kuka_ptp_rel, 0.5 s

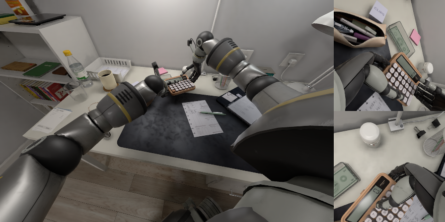R joints 75 57 -24 76 62 -96 104, 711 -457 90, 25 61 -75, -8 -76 -65, 66, tips 13 1 104, 18 79 105, 3 80 105, -10 78 102, -24 79 90. L joints 98 -10 -81 72 38 -51 158, 680 -328 104, 10 -96 -27, -62 -28 73, 74, tips 13 4 105, 18 -82 105, 3 -85 104, -10 -81 102, -23 -83 88. Torso joints 123. Head -34 50. Camera 305 -44 455, 53 -36 -76, -56 -83 0

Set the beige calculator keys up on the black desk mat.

R: PTP_REL {A1 -7.01, A2 2.36, A3 2.90, A4 17.61, A5 2.48, A6 -3.06, A7 14.58}
R: GRIP(49.7)
R: SET_index({index_x -0.2, index_y -1.0, index_z -0.8})
R: SET_middle({middle_x -0.1, middle_y -2.1, middle_z -0.8})
L: PTP_REL {A1 -3.16, A2 11.43, A3 2.96, A4 19.25, A5 -2.18, A6 -7.24, A7 1.10}
L: GRIP(57.0)
L: SET_middle({middle_x 0.2, middle_y 0.9, middle_z -0.1})
L: SET_ring({ring_x -1.1, ring_y -1.7, ring_z 0.0})
